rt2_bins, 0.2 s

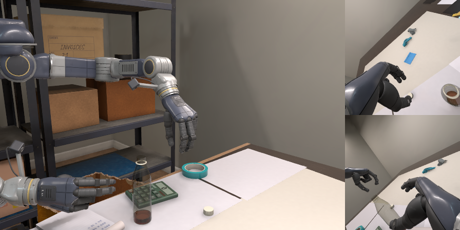R 476 262 163, -1 97 -24, 98 6 20, 83, tips 15 -2 124, 23 96 125, 6 97 125, -10 40 66, -21 39 59. L 535 479 228, 0 0 -100, -100 9 0, 41, tips 15 -19 124, 24 -75 126, 6 -75 125, -10 -40 66, -22 -39 59. Camera 1083 -56 499, -71 67 -24, 68 73 0

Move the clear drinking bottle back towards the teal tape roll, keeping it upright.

0 128 128 128 128 128 128 34 128 128 128 128 128 128 128 128 128 128 128 128 128 128 128 111 102 134 128 128 128 145 128 128 128 128 128 128 128 128 128 128 128 128 128 128 128
